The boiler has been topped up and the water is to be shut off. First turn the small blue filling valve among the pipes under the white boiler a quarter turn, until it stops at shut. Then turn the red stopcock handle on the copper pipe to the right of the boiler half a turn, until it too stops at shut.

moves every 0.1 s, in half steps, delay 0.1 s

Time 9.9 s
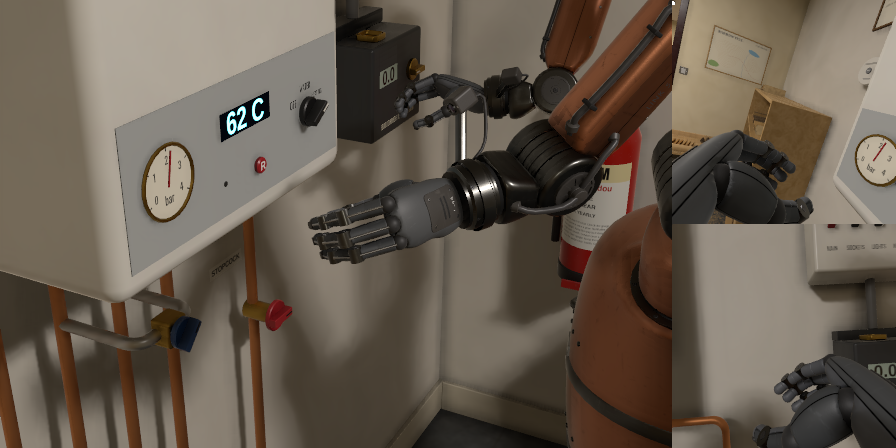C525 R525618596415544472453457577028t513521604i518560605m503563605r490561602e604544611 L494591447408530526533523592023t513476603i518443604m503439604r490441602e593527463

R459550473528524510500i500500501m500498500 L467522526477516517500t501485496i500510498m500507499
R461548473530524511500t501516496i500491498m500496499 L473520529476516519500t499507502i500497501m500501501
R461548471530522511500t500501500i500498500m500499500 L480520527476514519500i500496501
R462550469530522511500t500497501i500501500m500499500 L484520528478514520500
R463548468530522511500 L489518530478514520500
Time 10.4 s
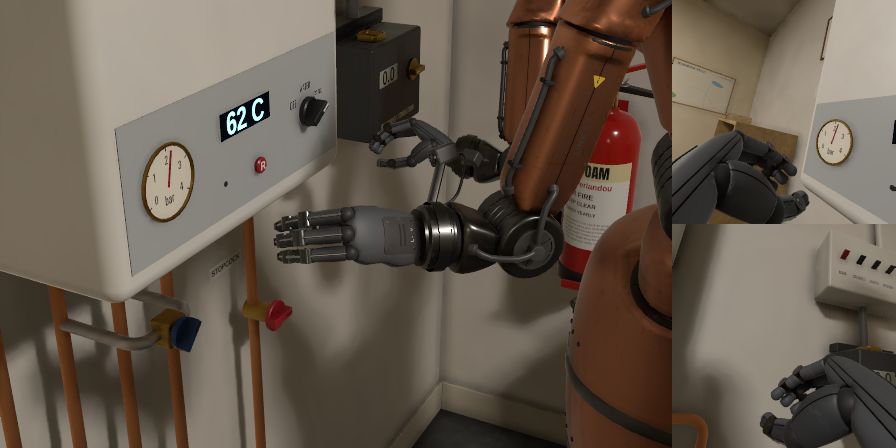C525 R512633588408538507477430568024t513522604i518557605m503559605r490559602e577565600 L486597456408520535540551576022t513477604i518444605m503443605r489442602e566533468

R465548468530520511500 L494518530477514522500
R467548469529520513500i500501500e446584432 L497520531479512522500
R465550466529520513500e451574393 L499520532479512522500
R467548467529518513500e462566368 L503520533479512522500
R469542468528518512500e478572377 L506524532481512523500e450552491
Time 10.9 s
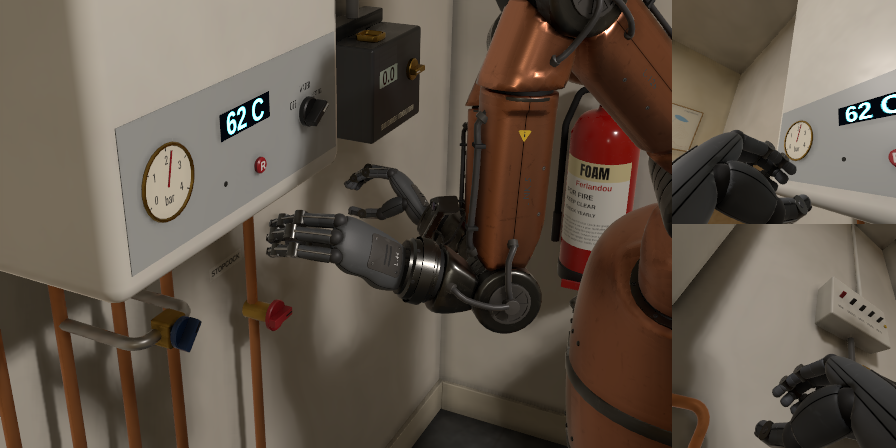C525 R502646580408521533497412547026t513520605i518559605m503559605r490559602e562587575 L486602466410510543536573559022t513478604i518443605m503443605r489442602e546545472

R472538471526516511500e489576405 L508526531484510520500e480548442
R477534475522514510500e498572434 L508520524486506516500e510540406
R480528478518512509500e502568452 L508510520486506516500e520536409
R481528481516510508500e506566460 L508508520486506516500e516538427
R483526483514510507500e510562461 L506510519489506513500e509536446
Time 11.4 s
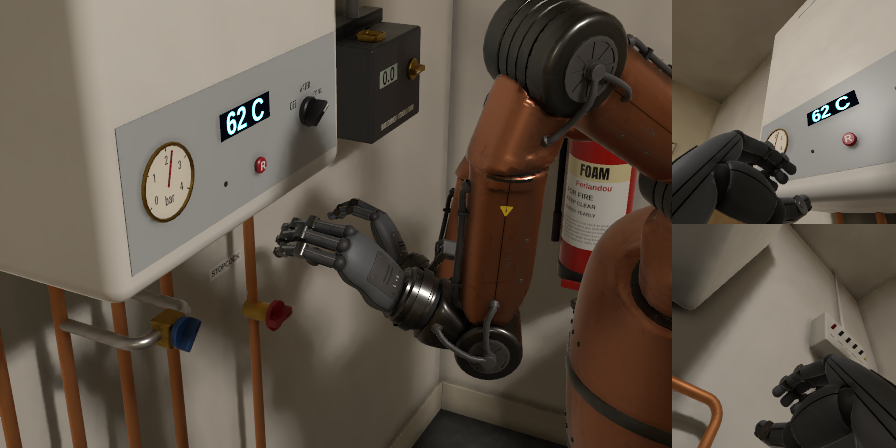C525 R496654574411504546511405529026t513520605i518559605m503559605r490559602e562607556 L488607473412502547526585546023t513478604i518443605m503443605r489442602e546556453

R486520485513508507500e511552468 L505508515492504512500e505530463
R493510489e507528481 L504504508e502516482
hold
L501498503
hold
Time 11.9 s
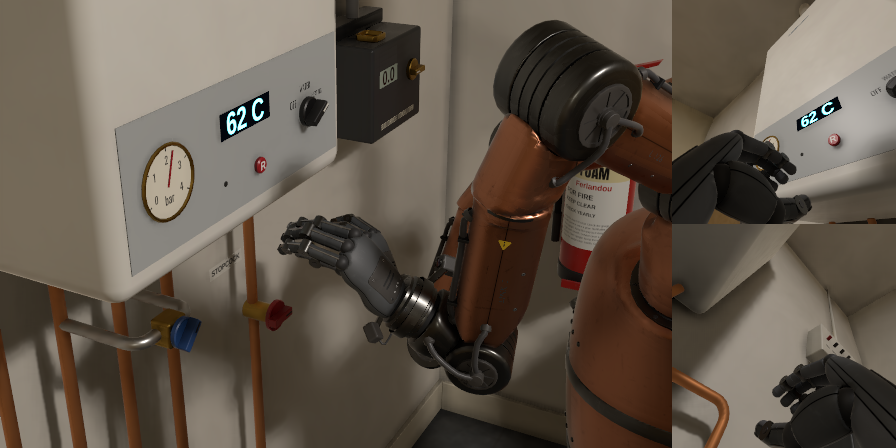C525 R495656573413500549514404524026t513520605i518559605m503559605r490559602e564614551 L488608474413500548523587543023t513478604i518443605m503443605r489442602e547560448

hold
hold
R502504501 L500504500
R500514500e500514500 L500514500e501514498
R500526500e500528500 L500526500e503526499
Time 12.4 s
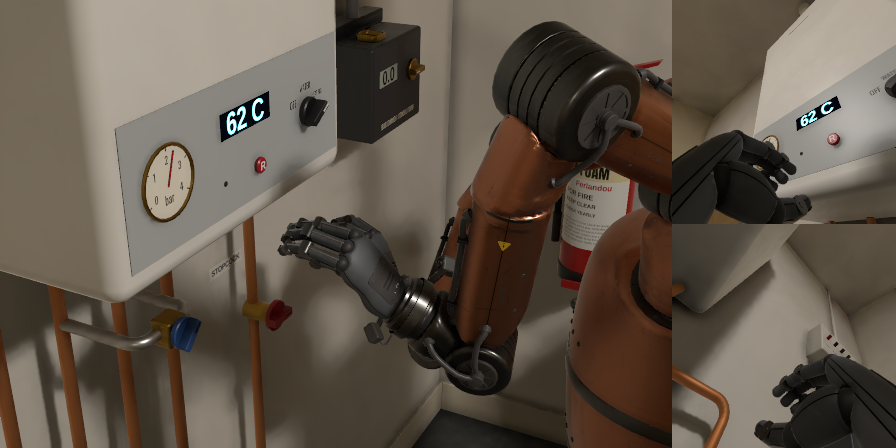C525 R495658573413500549513404525026t513520605i518559605m503559605r490559602e564615552 L488609474413500549523587543023t513478604i518443605m503443605r490442602e547562448

R500538500e500538500 L502538501e502536501
R500546500e500546500 L502546501e498546499
R500552500e502554501 L500552500e494552498
R500546500e502548501 L500546500e496546499
R500540500e500540500 L502540501e500540500
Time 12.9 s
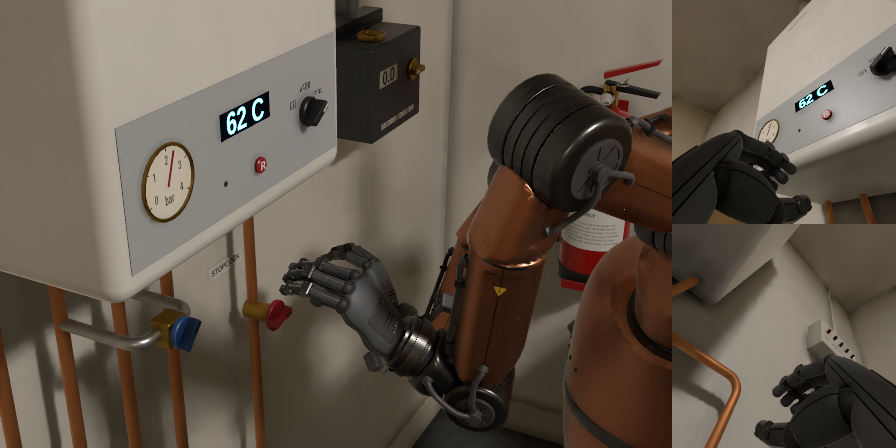C525 R495670572413500549513404525026t513520605i518559605m503559605r490559602e564628552 L488622474413500549524587543023t513478604i518443605m503443605r490442602e546575447

R502542501e500542500 L502542501e500542500
R502540501e500542500 L500542500e500542500
R500538500e500540500 L500540500e500540500
R500538500e500538500 L500536500e502538501
R500540500e500540500 L502538501e502538501
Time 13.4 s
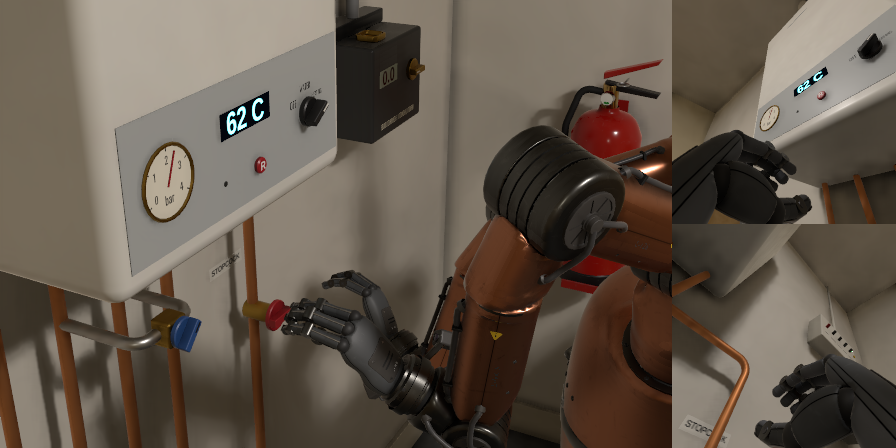C525 R495683573413500549513404525026t513520605i518559605m503559605r490559602e564640552 L488635474413500549523587543023t513478604i518443605m503443605r490442602e546586447

R500540500e500542500 L502540501e500542500
R500538500e500540500 L500540500e500540500
R502538501e500538500 L500538500e502538501
R502530501e498530499 L500530500e506532502
R500518500e498518499 L500518500e506520502
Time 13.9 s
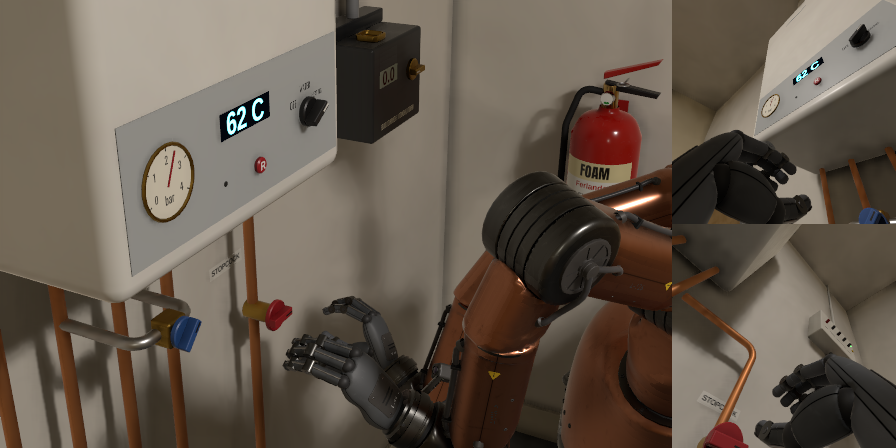C525 R495693573413500549513404525026t513520605i518559605m503559605r490559602e564650552 L488645474413500549523587543023t513478604i518443605m503443605r489442602e547597448

hold
hold
hold
hold
hold
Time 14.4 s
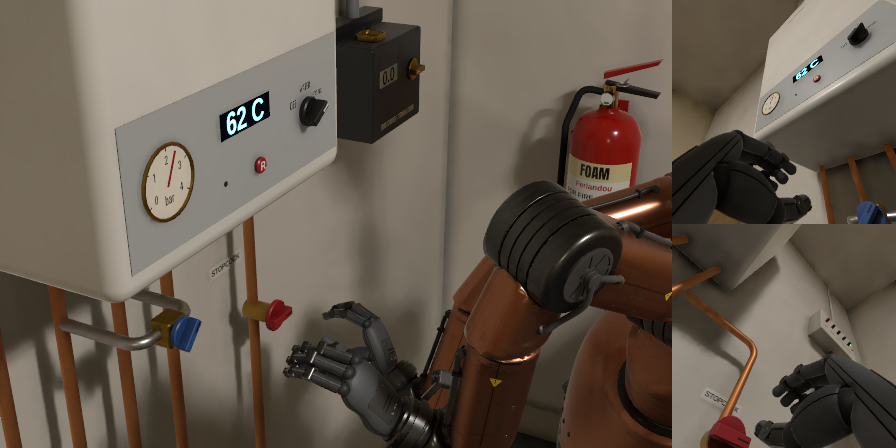C525 R495693573413500549513404525026t513520605i518559605m503559605r490559602e564651551 L488645474413500549523587543023t513478604i518443605m503443605r490442602e547597448

L483502513503500497500e499506497
L461502526508500494500e494512498
L439502540513500492500e483516507
L422504551519500490500
L416504557519500488500
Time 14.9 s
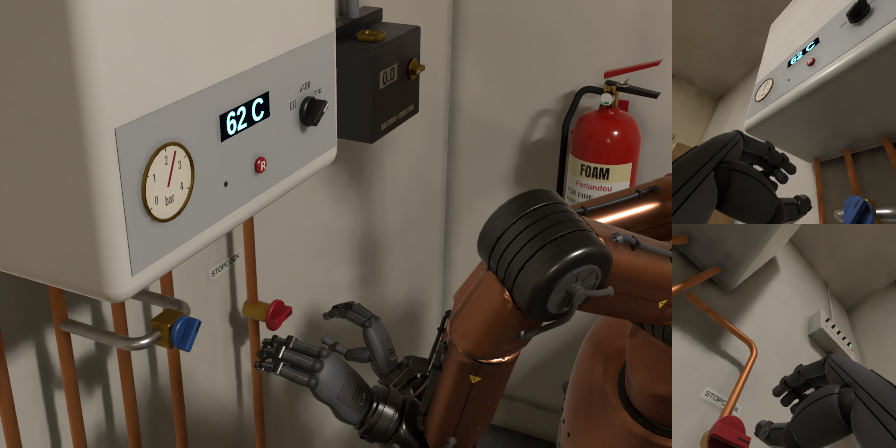C525 R495693573413500549513404525026t513520605i518559605m503559605r490559602e564651551 L473646484413500549529580553023t513478604i518443605m503443605r489442602e543601449

L417504555519500488500
L427504548517500489500
L442504539513500492500
L456502527
L470500519
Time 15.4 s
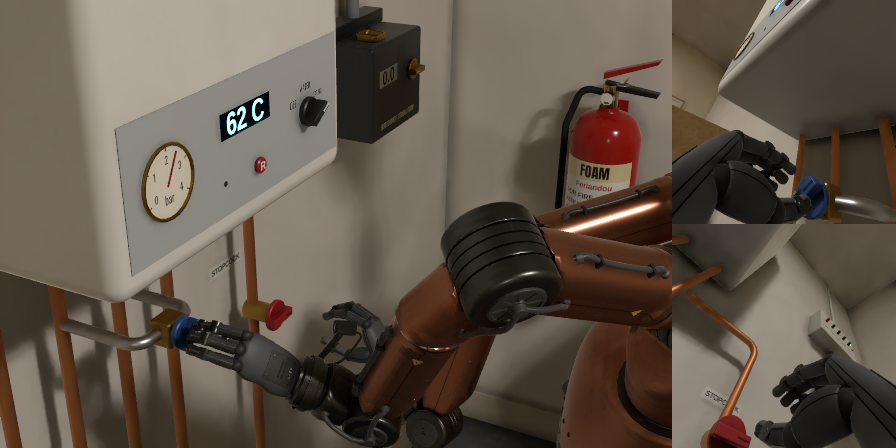C525 R495693573413500549513404525026t513520605i518559605m503559605r490559602e564651551 L457647494413500549534571562023t513478604i518443605m503443605r490442602e536606455

L481498512
L489500507
L489500507
hold
hold
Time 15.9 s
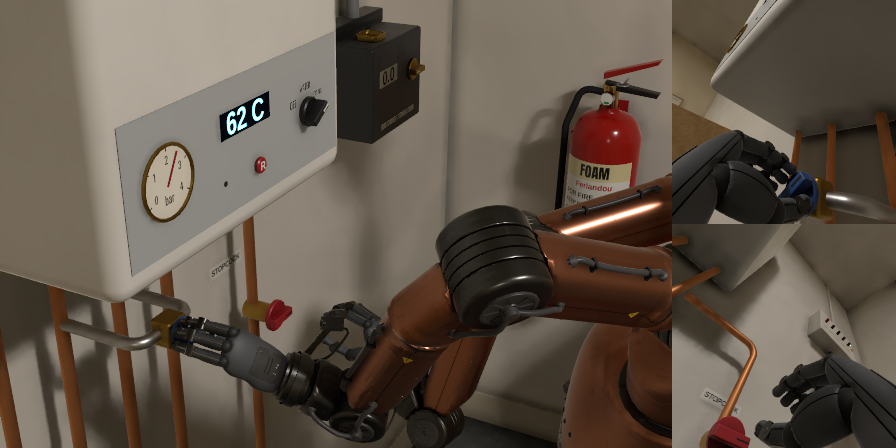C525 R495693572413500549513404525026t513520605i518559605m503559605r490559602e564651551 L455646495413500549535571561023t513478604i518443605m503443605r489442602e535607456

L497498501503500499500t500496500i500504500m500505500r500505500
L504498499
L504500499504498499500t500495500i500505500m500500499r500506500
Lt500496500i500505500m500499499r500506500
L502500501503500499500t500497500i500505500r500506500
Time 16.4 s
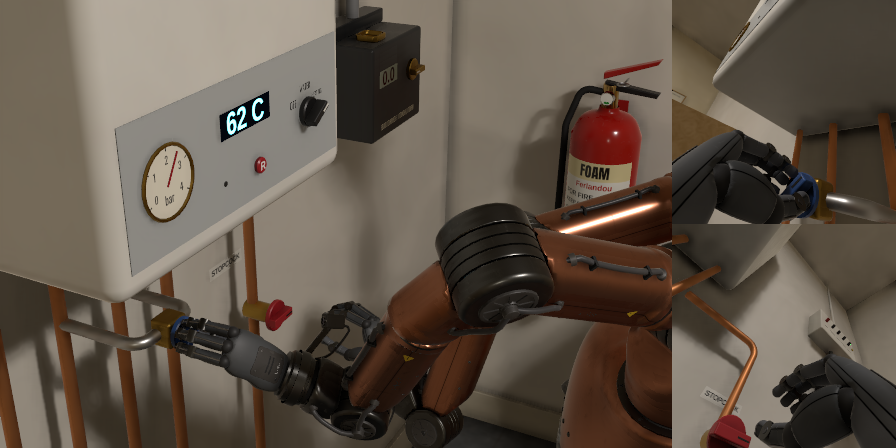C525 R495693573413500549513404525026t513520605i518559605m503559605r490559602e563651552 L455647495413500549535569563015t513474604i518450605m503443605r489450602e535607456

L501498498505500498500t500497500i500505500r500506500
L501498498513500492500t500501500i500505500r500501500
L501498498522500487500i500506500
L501498498533500480500t501484495i499508497m500504499r500501499
L501498498543500475500t504467485i499516492m500509497r501505498
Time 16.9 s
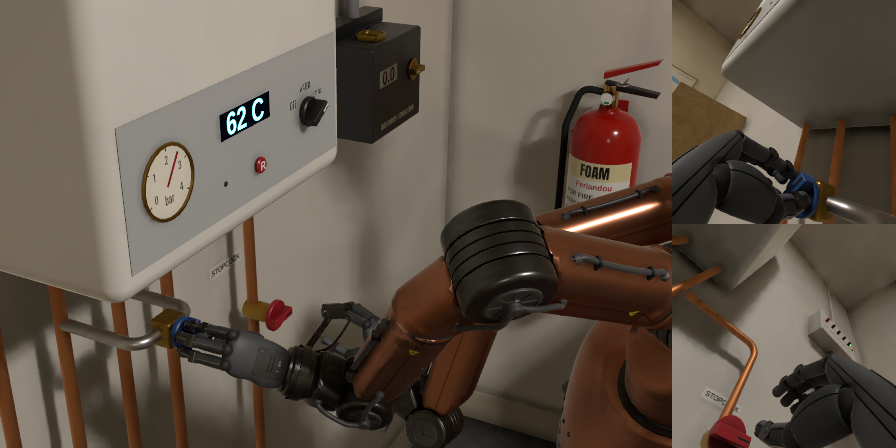C525 R495693572413500549513404525026t513520605i518559605m503559605r490559602e564651551 L455646495413500549543549576011t512473604i517454606m503445604r489452603e537604455

L499498497550500473500t507458474i498522486m501512495r501508497
L499498496552500472500t506461475i500524485
L498498493553500470500t506462475i502528484m500506498
L498496493553500470500i499529484
L498496493553500470500t504462475m500504499
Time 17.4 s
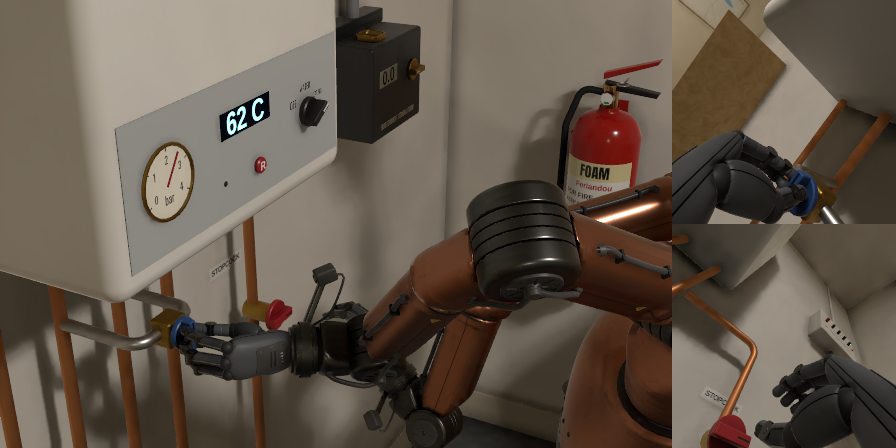C525 R495693573413500549513404525026t513520605i518559605m503559605r490559602e564651552 L455646494413500549549493587005t514469604i517452606m503452602r490454602e543597453

L498496493553500470500
L498496493553500470500e534472489
L498496493551498469500
L498496493548498473500
L498496493545500476500
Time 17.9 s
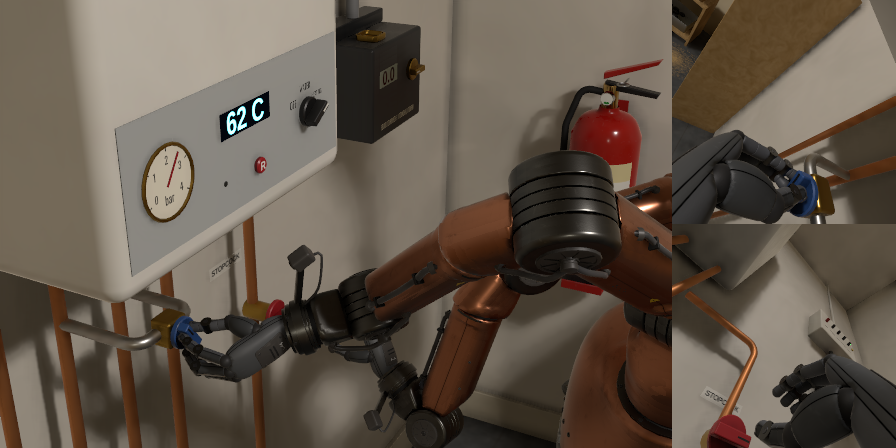C525 R495693573413500549513404525026t513520605i518559605m503559605r490559602e564651552 L455647494413500549539441570005t514469604i517452606m504452602r490454602e551590451

L498496493534500482500
L498496495521500488500
L498496495511500493500
Li498527484m500505497r501509496
hold
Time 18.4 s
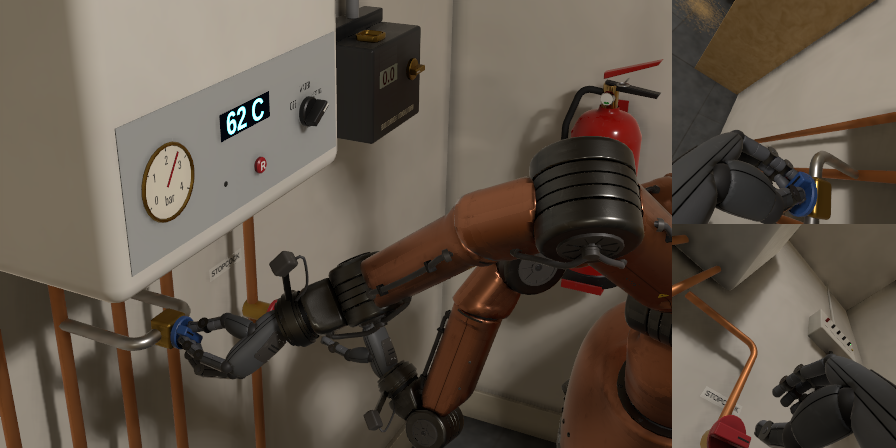C525 R495693573413500549513404525026t513520605i518559605m503559605r490559602e564651551 L454647493413500549534428561005t512470604i518453606m504451602r489452603e554587450

hold
R488502510508500496500 L500498494t503478491i499514494m500503499r501505498
R475504523515500493500 L503498491t500499500i499500500m500500501r500500501
R460508535521500488500 L516496485t500502500i500498500m500498500r500498500
R450510544526500486500 L531496477t500503499i500496500m500496500r500496500
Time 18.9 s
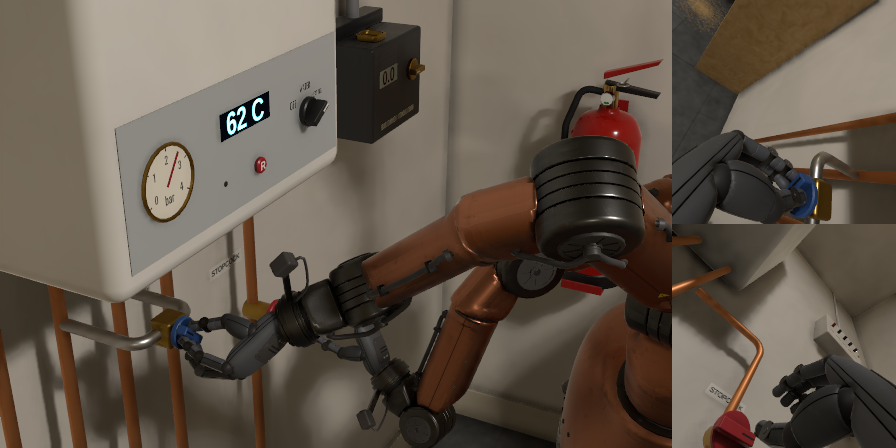C525 R489694577413500549508401515026t513520605i518559605m503559605r490559602e564654554 L456647492413500549534428561009t511472604i517451606m504451603r489451603e555586450

R454508541524500485500 L555498465t501510499i500487499m500489501r500489499
R460506535519500488500 L572498458t501516500i500483499m500483502r500485499
R470504525511500493500 L580496454499500502500t501513501i500487500m500489502e567462496
R475502517 L577496457t500507501r500493500
R481500510 L560498464r500497500
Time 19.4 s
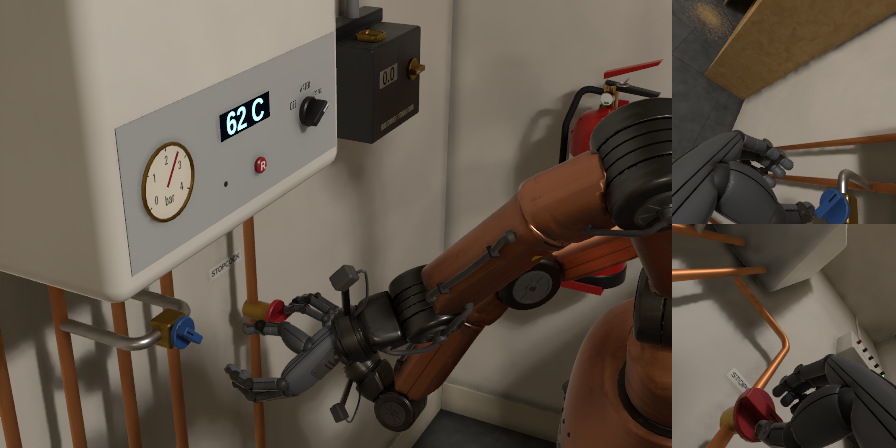C525 R479696585413500549500400500026t513520605i518559605m503559605r490559602e565662560 L475646481413500549534428561039t513487604i517435605m504435605r489435602e572577450

R487498508 L540500476m500499500
L521500488
hold
R500500500
hold
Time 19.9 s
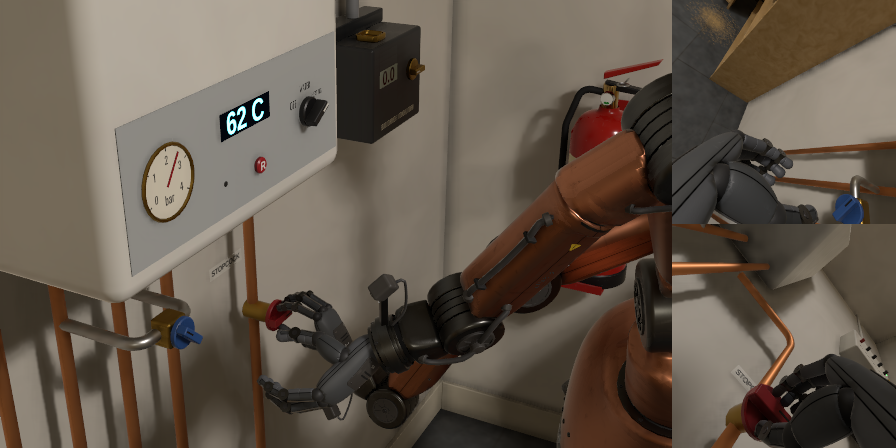C525 R477696586413500549500400500026t513520605i518559605m503559605r490559602e565663561 L480647478413500549534428561041t512487605i517434606m504434605r489434602e576573452

Rt500506500i500495500m500496500r500494500
R502500501503500499500
R504498499505500498500t500506500i500495500m500496500r500494500
Rt500505500i500495500m500496500r500494500
R501498498503500499500t500505500i500495500m500496500r500494500
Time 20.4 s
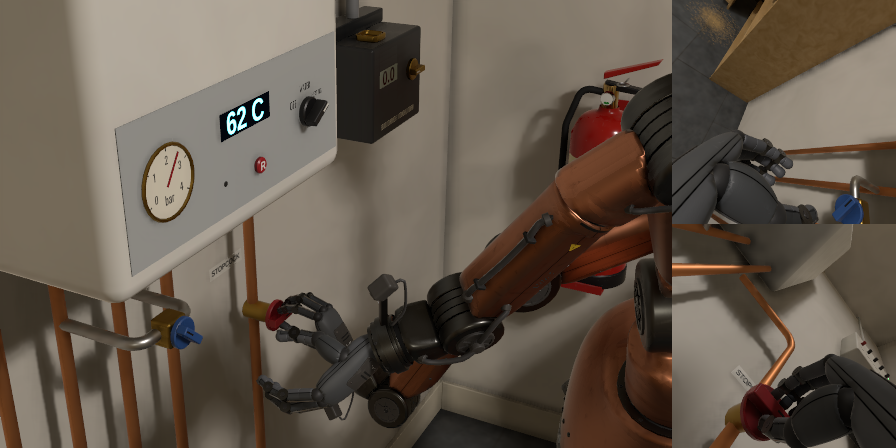C525 R477696586413500549499400498014t513527605i518553605m503554605r489552603e565662561 L480647478413500549534428561041t512487605i517434606m504434605r489434602e576574452

R500500500t500505500i500495500m500496500r500496500
R500500500503500499500t500500499i500500499m500495500r500500499
Rt500502499i500498499m500499500r500498499
R500502500503500497500t501520493i499488496m500496498r501496498
R500500500514500490500t504535483i499479492m500492496r501495498
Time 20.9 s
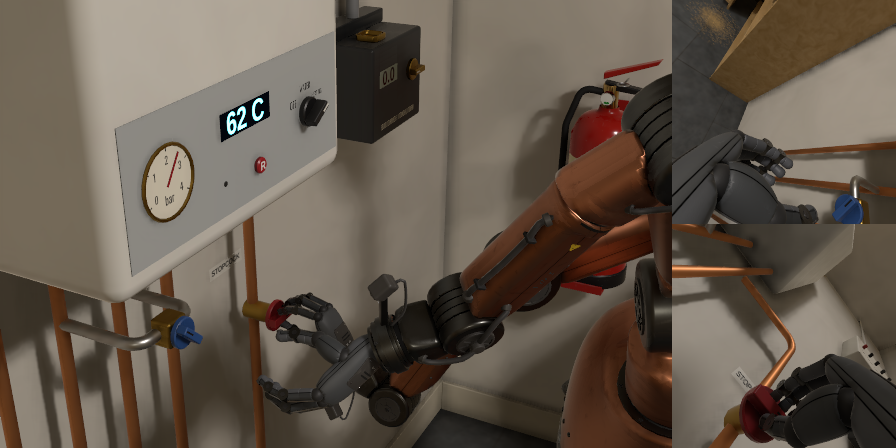C525 R477696586413500549496400494009t513530605i517551606m503551605r490550602e565662561 L480647478413500549534428561041t512487605i517434606m504434605r489434602e576574452

R500498500529500483500t506542472i498473486m501487493r501493497
R500496500547498474500t506541473
R501496498561498467500i501472485
R498496495567500460500
R498496495572500460500r500496499e501464456
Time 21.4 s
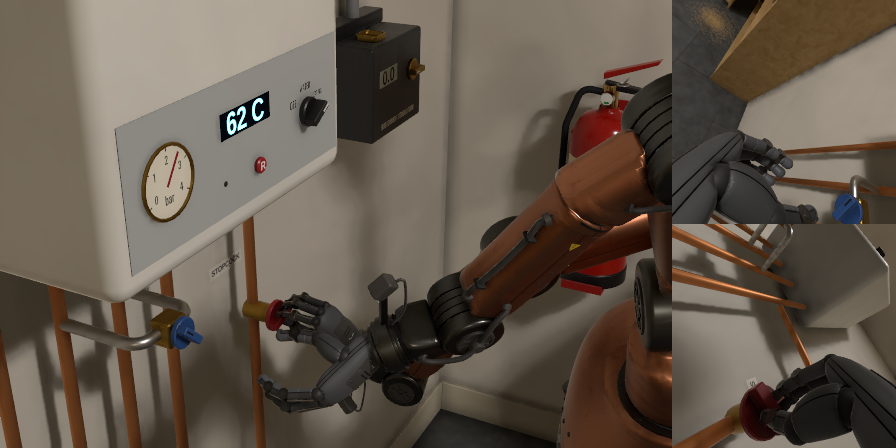C525 R478696587413500549472417451008t514530605i518551606m505550604r490548602e563654556 L480646478413500549534429561041t512487605i517434606m504434605r489434602e576574452

R496496494574500460500
R496496492574500459500e503454461
R494496492572500458500
R495496490572500458500
R495498490572498458500i498474486r501495498
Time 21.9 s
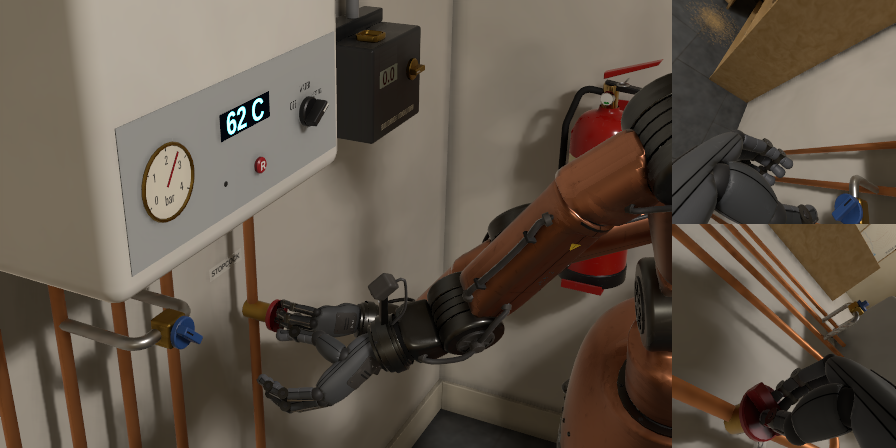C525 R477695587413500549451483414008t515530605i518550605m505549604r489548602e565644544 L480646478413500549534429561041t512487605i517434606m504434605r489434602e576574452

R493498489572498458500e510464459
R493498489574498459500e515464459
R494500487574498459500
R494502487572498458500
R494502487572498458500
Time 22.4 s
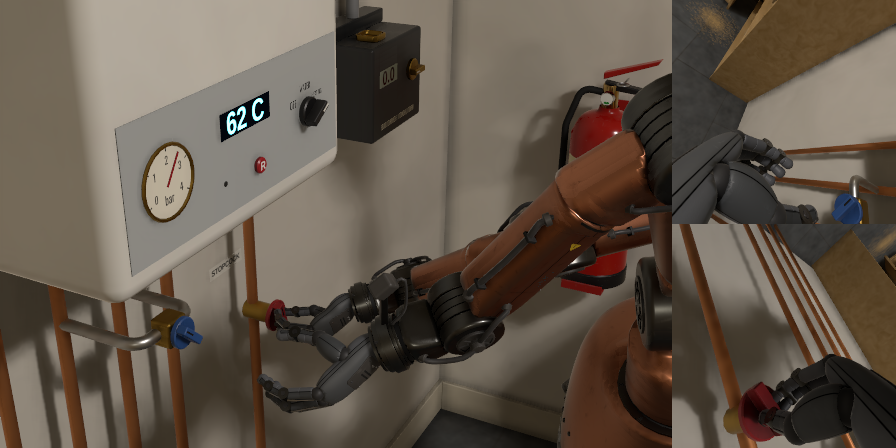C525 R477695586413500549463565434008t516530605i518550605m505549604r490547602e570638532 L480646478413500549534429561041t512487605i517434606m504434605r489434602e576574451

R494504487572498458500t503542472m499490495r500497499
R494506487572498458500
R494506487572498458500
R496508488572500460500
R495510490567500462500
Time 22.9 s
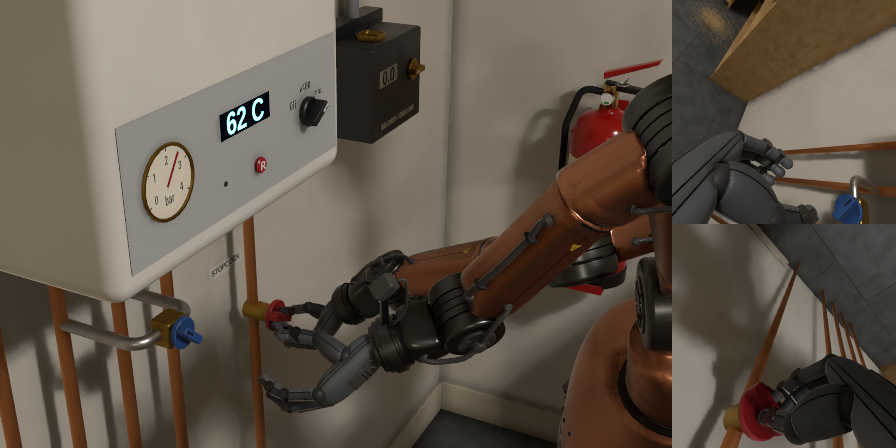C525 R477696586413500550497600495007t516529605i518550605m503548604r490547602e573635526 L480646478413500549534428561041t512487605i517434606m504434605r489434602e576574451

R495508490559498466500
R495504490544498473500t501542472
R495502490530498481500
R497502490515498488500
hold
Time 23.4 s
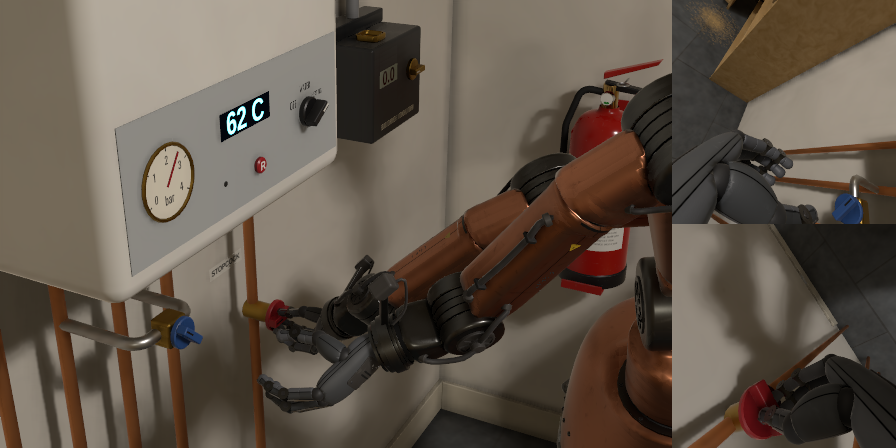C525 R477696586413500549515595526007t517531604i518552606m503548604r490546601e569624538 L480646478413500549534428561041t512487605i517434606m504434605r489434602e576574451

R496504492t499540473i498471485r500499500
hold
hold
Re498500506
Rt498540473r500498500e495496513
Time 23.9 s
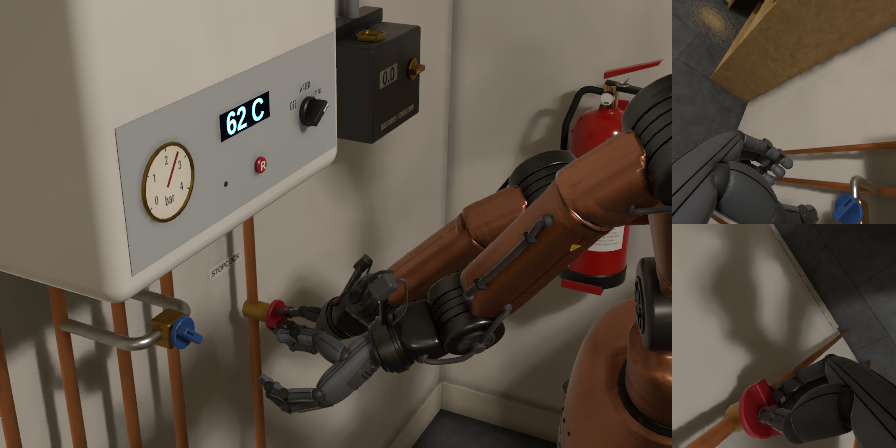C525 R477696586413500549515595526007t517531604i518552606m503548604r490546602e568624538 L480647478413500549534428561041t512487605i517434606m504434605r489434602e576574452

Rt498535480i498475488m501492496e493494519
R497504490t497517493i499489496m501497498r500499500
R501504490500500500500t500499500i500501500m500501500r500501500
R509504486t499498500i499503500m500503500r500504500
R522504480t499496500i500504500m499504500r500506500
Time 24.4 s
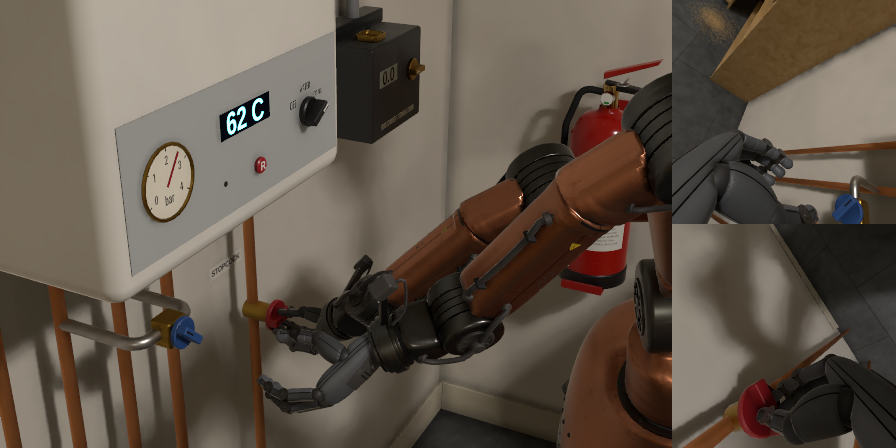C525 R478696584413500549515595526012t518528605i518554606m503550604r490548602e568622539 L480647478413500549534428561041t512487605i517434606m504434605r489434602e576574452

R542502471t497486499i500513499m500514501r500516500
R558500463t497484500m500514501e536486434
R565500462t497488500r500511500e543492426
R566500464t497495500i500502500r500507500e547496428
R554500473m501502500e542498443
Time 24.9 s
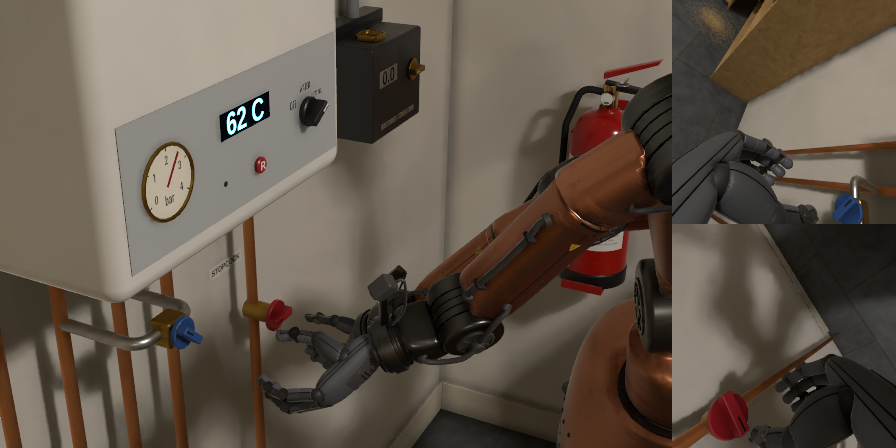C525 R493696575413500549515595526040t514513605i518566605m503565605r490564602e579620522 L480646478413500549534429561041t512487605i517434606m504434605r489434602e576574452

R539500480500500500500e531500462
R521500488e517498481
Re506498494
hold
hold
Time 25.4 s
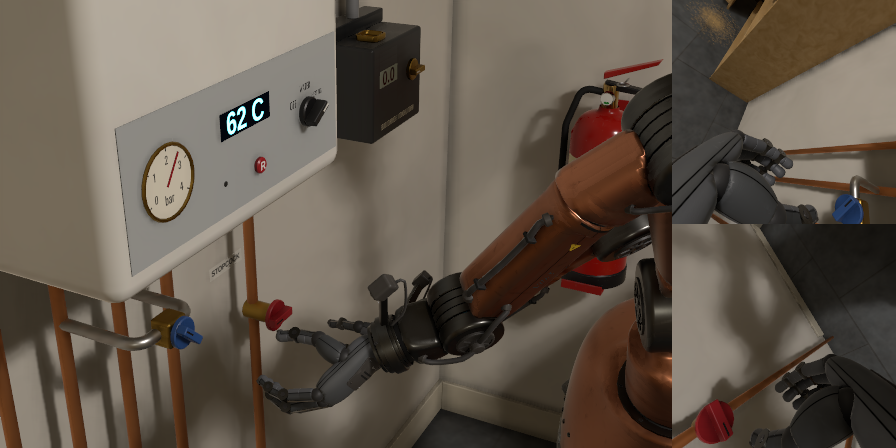C525 R498696572413500549515595526041t513512605i518566605m504566605r490566602e583621516 L480647478413500549534428561041t512487605i517434606m504434605r489434602e576574452

hold
hold
hold
hold
hold
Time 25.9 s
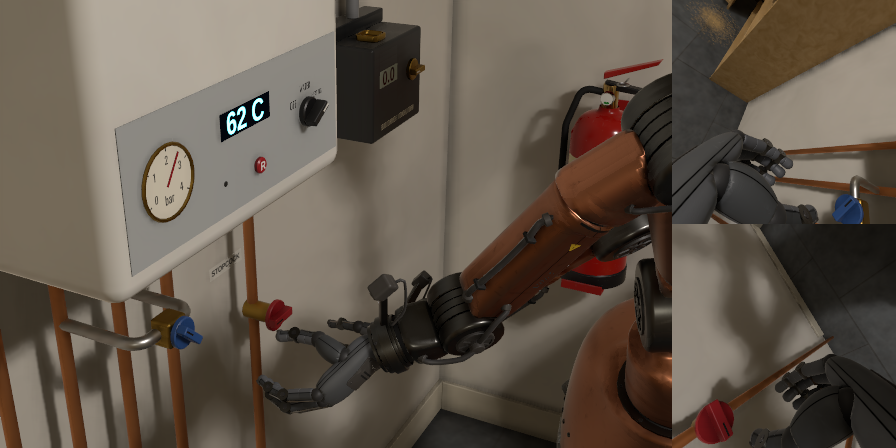C525 R498696572413500549515595526041t513512605i518566605m504566605r490566602e583621516 L480647478413500549534428561041t512487605i517434606m504434605r489434602e576574452

hold
hold
hold
hold
hold
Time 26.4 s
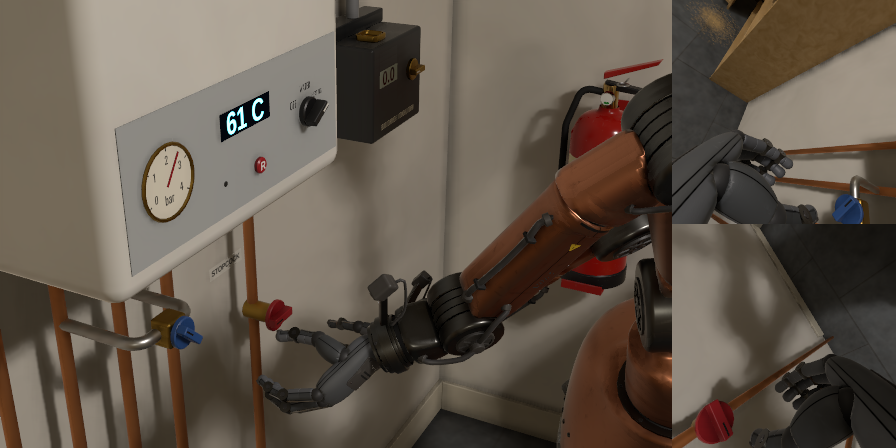C525 R498696572413500549515595526041t513512605i518566605m504566605r490566602e583621516 L480647478413500549534428561041t512487605i517434606m504434605r489434602e576574452

hold
hold
hold
hold
hold
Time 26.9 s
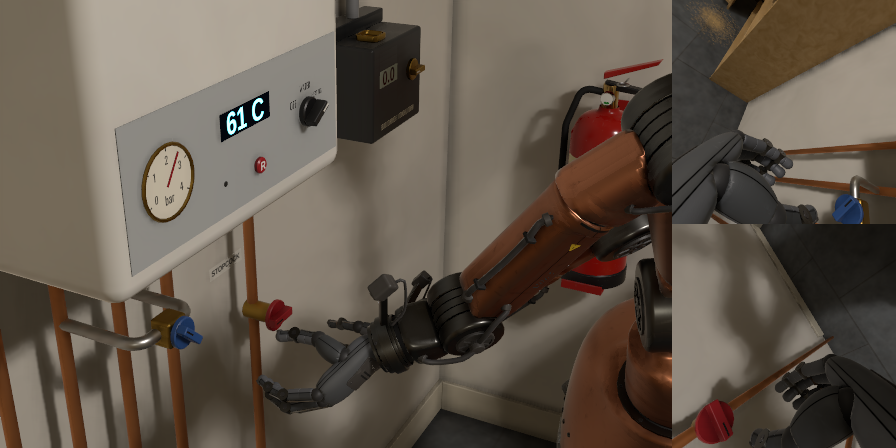C525 R498696572413500549515595526041t513512605i518566605m504566605r490566602e583621516 L480647478413500549534428561041t512487605i517434606m504434605r489434602e576574452

done
